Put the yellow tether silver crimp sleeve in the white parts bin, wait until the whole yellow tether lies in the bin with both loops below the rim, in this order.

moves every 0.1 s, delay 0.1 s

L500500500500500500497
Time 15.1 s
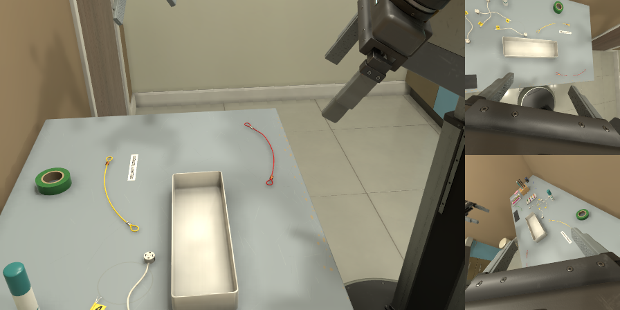C534 R457565472501545411408536518110e511550564 L531561381455586525517481597110e579483307

L497503501500501500500
L491507502499502500489
L482514503499504500500
L472522505498506500490
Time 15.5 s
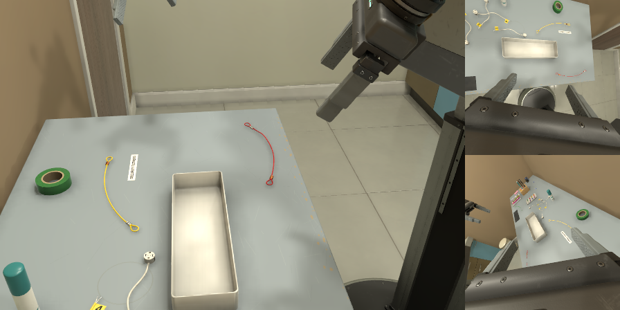C534 R458565472500545411408536518110e511550564 L529563381456586525519482596099e577484307

L463528508498508501500
L457533510497509501489
L455535510497510501500
L454536510497511501490e468533514
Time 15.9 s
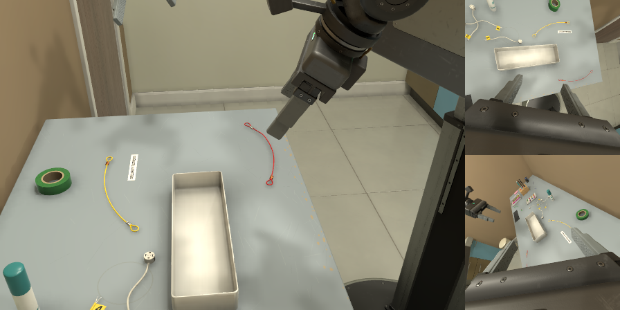C534 R457565472500545411408536518110e511550564 L514574384459587527529485594078e565495309

L454536510497511502500e471531516
L454537510497511502490
L454536510497510502500
L454536510497510502490
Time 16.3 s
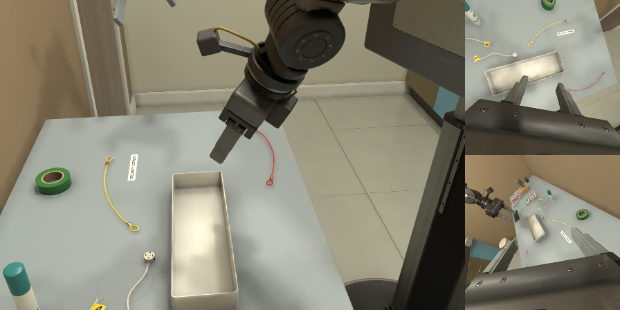C534 R457565472500545411408536518110e511550564 L496589388462588529543489590058e553508315

L453536510497510502500
L454536510497511502490
L454535510498511503500
L454536510498510503494
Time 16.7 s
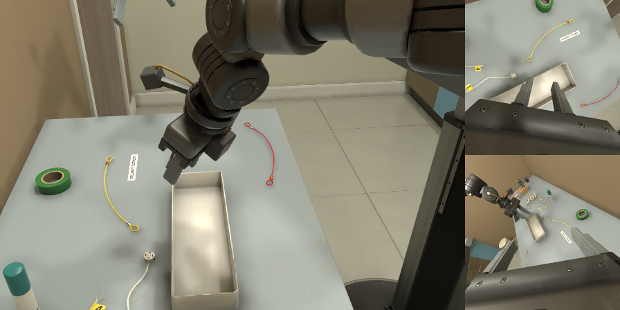C534 R457565472500545411408536518110e511550564 L478603392465588531556493583037e543520325

L458535509498509503500
L464534508498508503495
L471532507498508503500
L475531506498507502500
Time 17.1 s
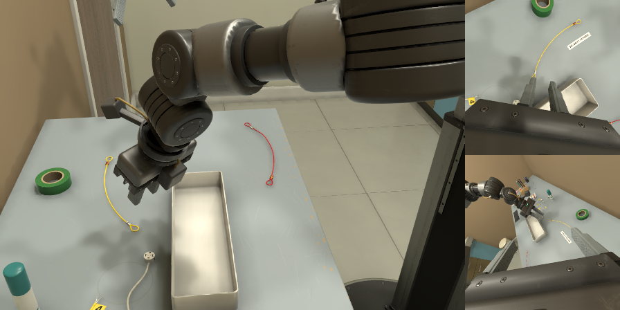C534 R457566472500545411408536518110e511550564 L463617395466588533565497576026e536531338

L480527504498506502500
L485521503499504502500
L491513502
L496505501500501501497
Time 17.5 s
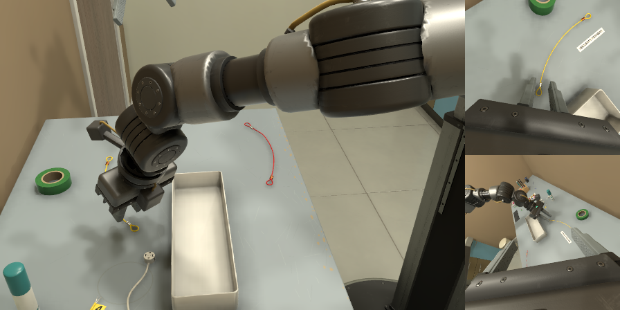C534 R457566472500545411408536518110e511550564 L456627397467588534571500570026e532540349

L500501500500500500497
hold
hold
hold
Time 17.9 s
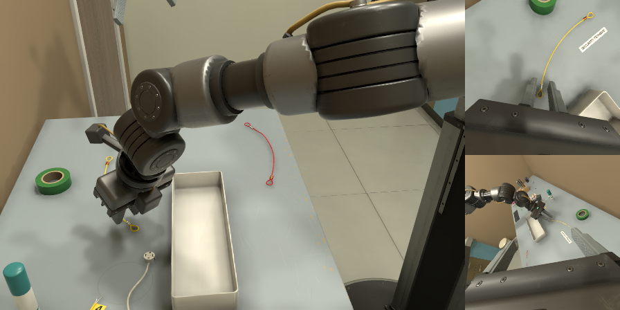C534 R457565472501545411408536518110e511550564 L455628397467588534571500570023e532541351

hold
L500500500500500500495
L500502500
L500505501500499500500
L501506501500498501500
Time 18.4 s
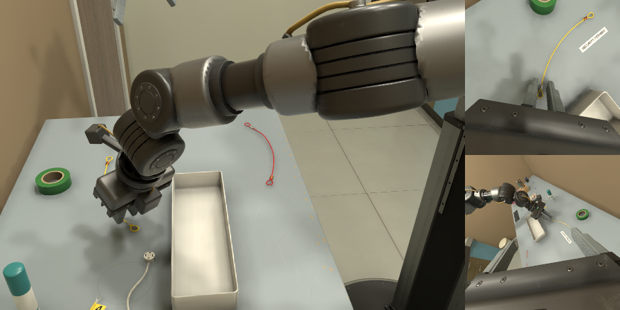C534 R457565472501545411408536518110e511550564 L455628397467588534571500570018e532541351

L501506500
L501506499
L501506500
L501506501
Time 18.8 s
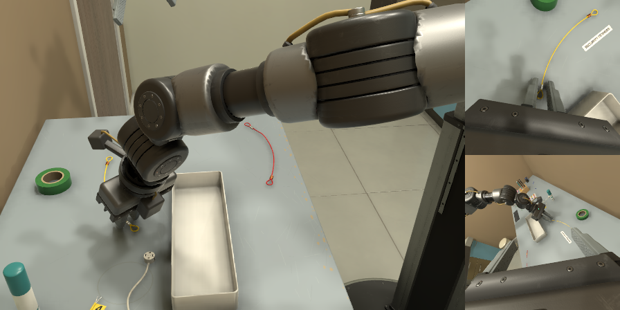C534 R457565472501545411408536518110e511550564 L455631397466588533570500572018e532543350

L501506501
L500500500
hold
hold
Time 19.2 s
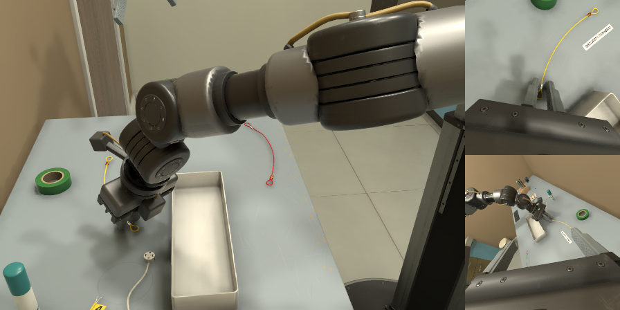C534 R458565472500545411408536518110e511550564 L456631397466588533570500572018e532544351

hold
hold
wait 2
L500500500500500500482
hold
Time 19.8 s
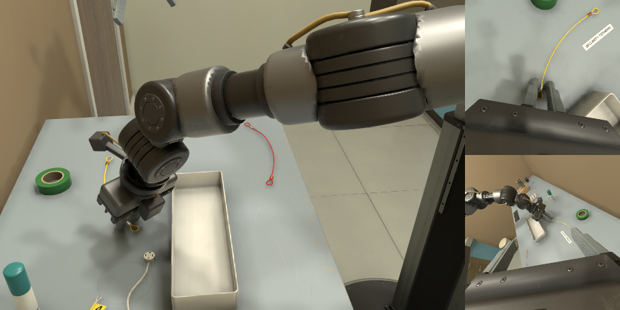C534 R457565472501545411408536518110e511550564 L456631397466588533570500572018e532544351

hold
hold
L500498500
L500490500
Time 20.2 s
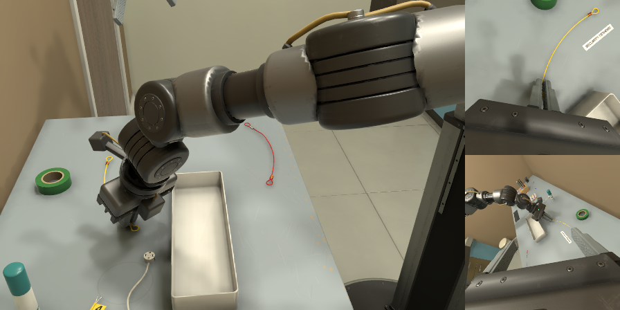C534 R457565472501545411408536518110e511550564 L456631397466588533570500572006e532544351

L500478500
L500464499
L502453499
L504447496
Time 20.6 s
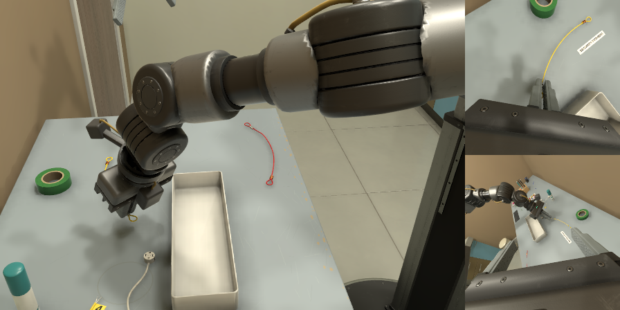C534 R457566472501545411408536518110e511550564 L455624397466588533570501572006e532539349

L507446494
L509446491
L511449489
L510458489
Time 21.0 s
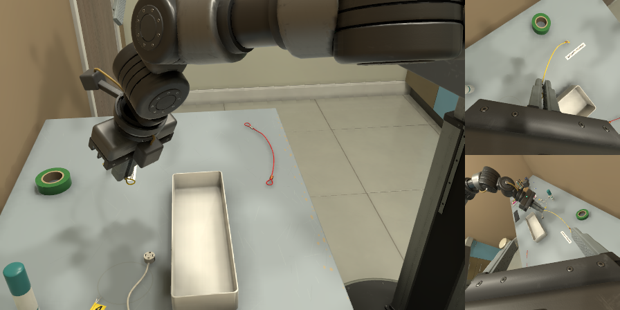C534 R457566472501545411408536518110e511550564 L458603395465588533570501572006e535524343

L508469491
L504483496
L501493498
L500499500
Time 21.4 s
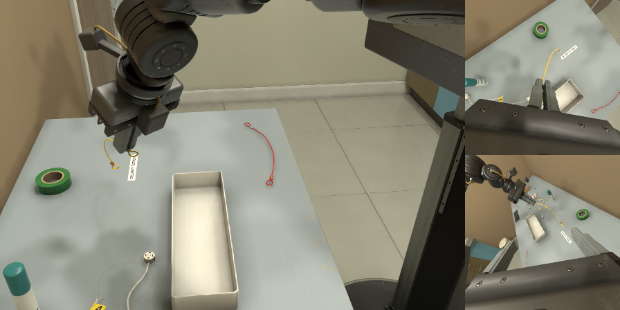C534 R458565472501545411408536518110e511550564 L461590392466588533570501572006e538515338

hold
hold
hold
hold
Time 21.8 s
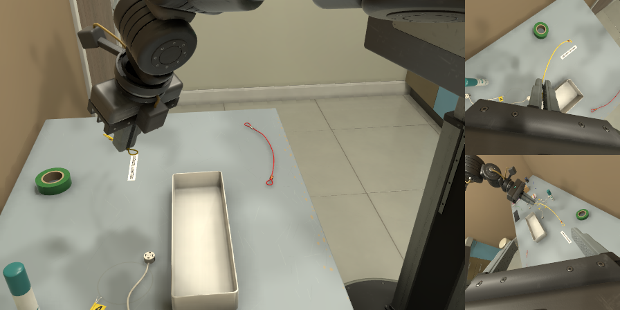C534 R457565472501545411408536518110e511550564 L461590392466588533570500572006e538514338

hold
hold
hold
hold
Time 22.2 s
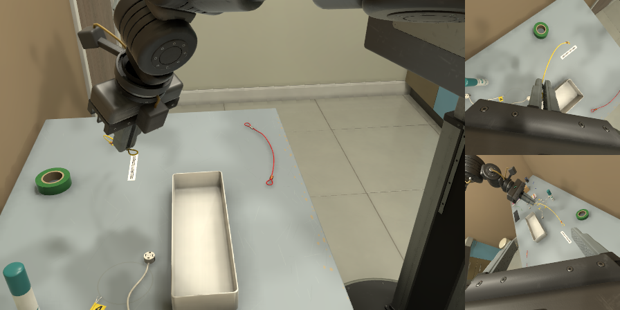C534 R457565472501545411408536518110e511550564 L461590392466588533570500572006e538514338

hold
hold
hold
hold
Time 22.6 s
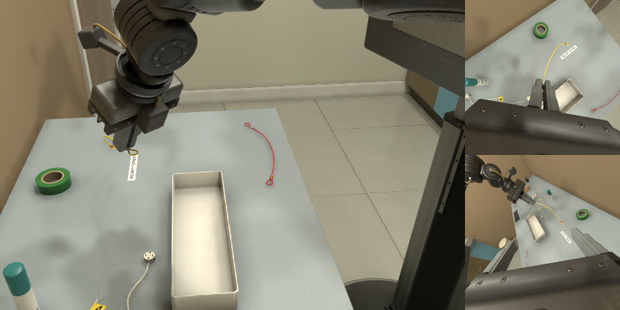C534 R457565472501545411408536518110e511550564 L461590392466588533570500572006e538514338

hold
hold
hold
hold
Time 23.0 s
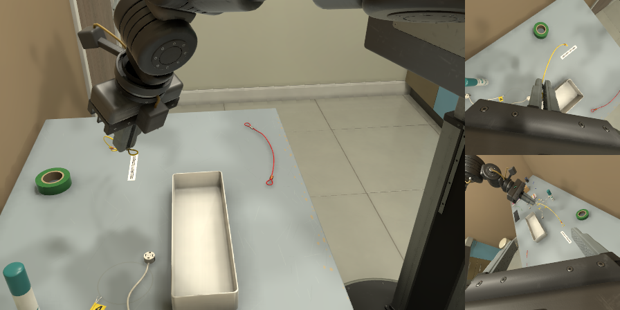C534 R457565472501545411408536518110e511550564 L461590392466588533570500572006e538514338

hold
hold
hold
L504497496
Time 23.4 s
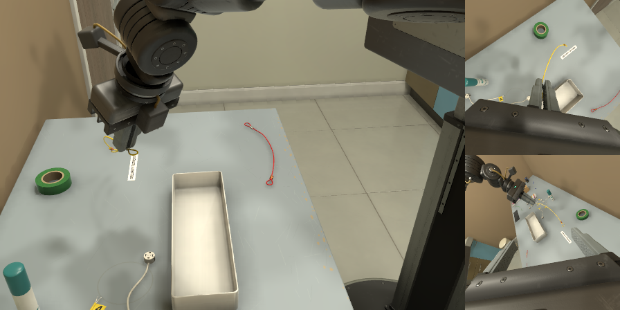C534 R457565472501545411408536518110e511550564 L461590392466588533570500572006e538514338

L509493492500502499500
L516486486500503499500
L523483480500505499500
L531484473499508499500
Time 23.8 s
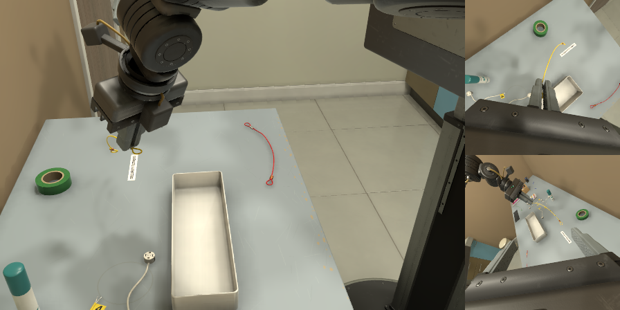C534 R457566472501545411408536518110e511550564 L464587389467588533571500570006e540512335

L537489468499511499500
L539494466499513498500
L538498467499513498500
L532500472499512498500
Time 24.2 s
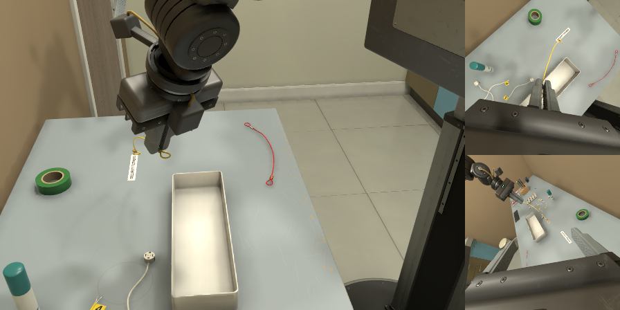C534 R457565472501545411408536518110e511550564 L477582378472589536580500560006e550507321

L527502477499510498500
L521508482499508499500
L516516485499506499500e509502489
L509526490
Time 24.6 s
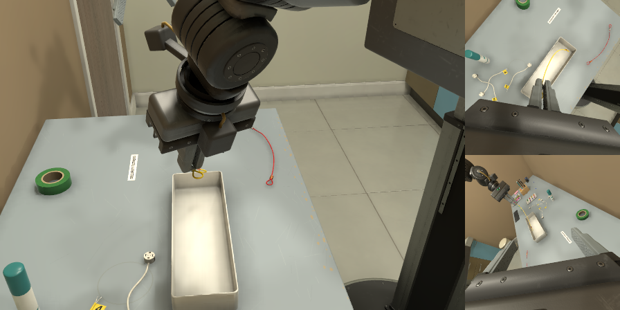C534 R457565472501545411408536518110e511550564 L488583368479590538587500549006e557506312

L504534494
L501539497
L500539498
L500538498
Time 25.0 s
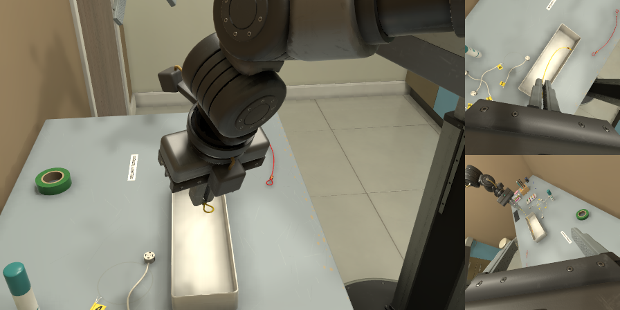C534 R457565472500545411408536518110e511550564 L490595365481590538589499546006e557512310

L501538497
L501538497
L500537497
L500533498
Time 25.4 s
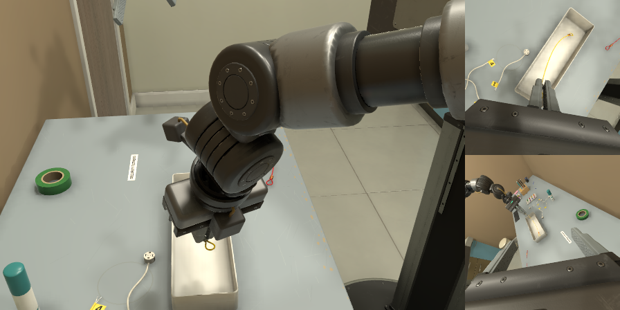C534 R457565472500545411408536518110e511550564 L490610364481590538589499546006e555522309

L500529497
L501527497
L501525497
L501522497
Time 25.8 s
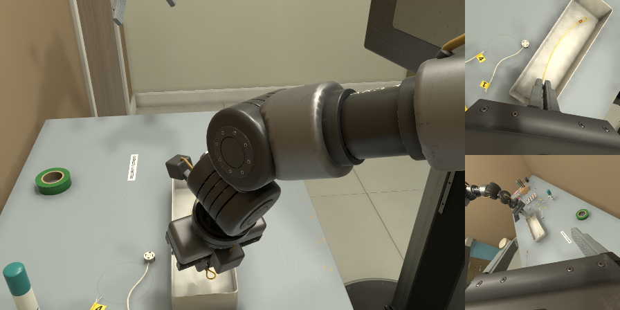C534 R457565472501545411408536518110e511550564 L490622363481590538589499546006e553530310

L501518497
L500510498
L500504500
hold
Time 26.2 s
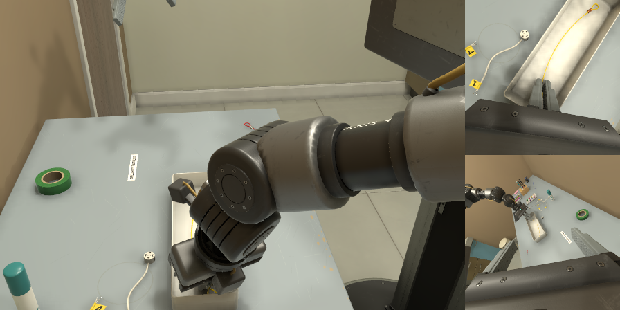C534 R457565472501545411408536518110e511550564 L491630362481590538589499546006e553535310

hold
hold
L500500500500500500517
hold
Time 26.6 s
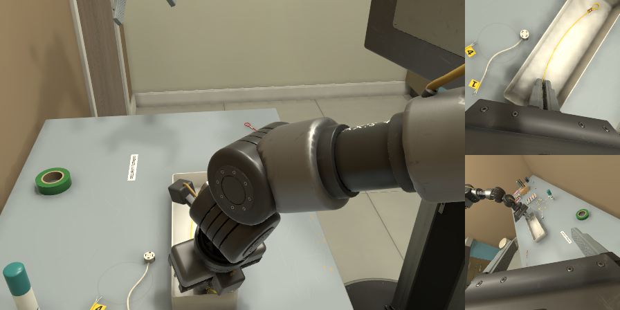C534 R457565472501545411408536518110e511550564 L491630363480590538589499546006e553535310

hold
hold
hold
hold
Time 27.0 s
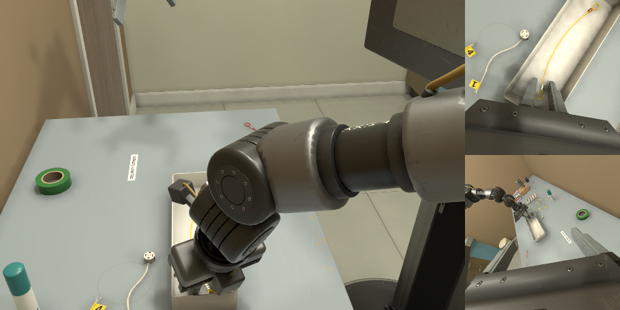C534 R457565472501545411408536518110e511550564 L491630363480590538589499546023e553535310

L501496499
L501489499
L502478497
L504467495
L507458493500500500514
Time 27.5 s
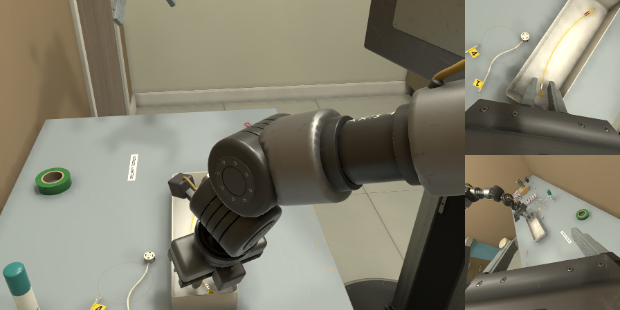C534 R457566472501545411408536518110e511550564 L491626362480590538589499546023e554533309

L513453492e515464490
L519451491500500500530e521463486
L524449490
L525451491500500500523
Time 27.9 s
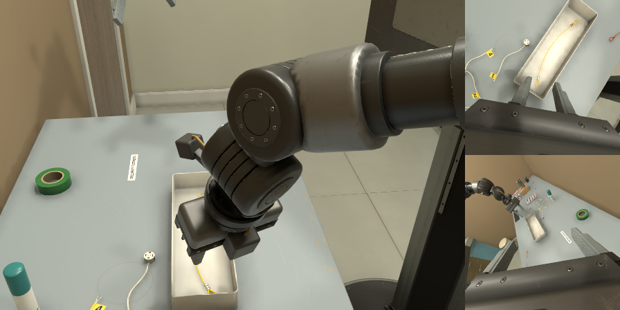C534 R457566472501545411408536518110e511551564 L495609359480590538589500546050e560520304

L525456491
L520464493500501499509
L514474494
L508484497
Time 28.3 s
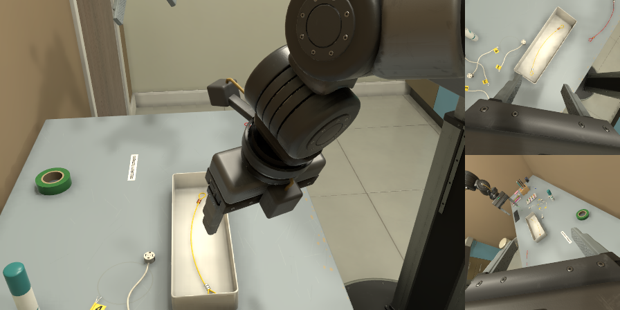C534 R458565472501545411408536518110e511550564 L505591356480590538589500546080e570509299

L503493499
hold
hold
hold
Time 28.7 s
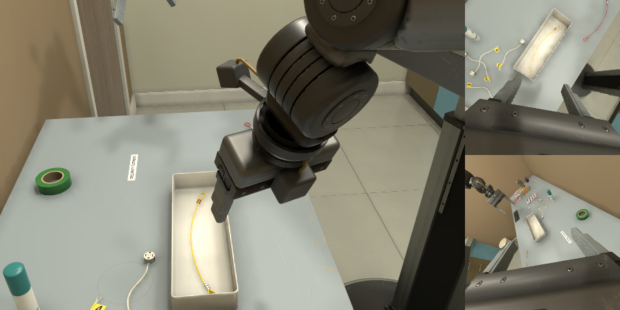C534 R457565472501545411408536518110e511550564 L506587355480590538589500546080e573506298

hold
hold
hold
hold
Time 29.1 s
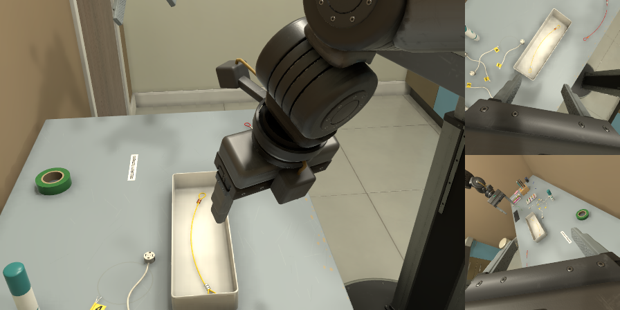C534 R457565472501545411408536518110e511550564 L506587355481590538589500546080e573507298

hold
hold
hold
hold
